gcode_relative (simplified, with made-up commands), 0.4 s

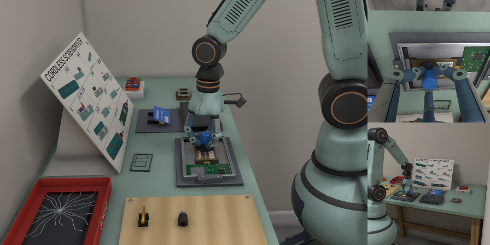R 296 -15 36, 2 5 -100, 33 94 6, 17, tips 0 -16 144, 15 8 144, -14 9 144. Base. Camera 221 846 526, 14 -88 -45, -99 -15 0

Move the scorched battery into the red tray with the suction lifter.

G91 G1 X-0.6 Y0.4 Z23.4 A0.3 B-0.1 C0.1 S26.7
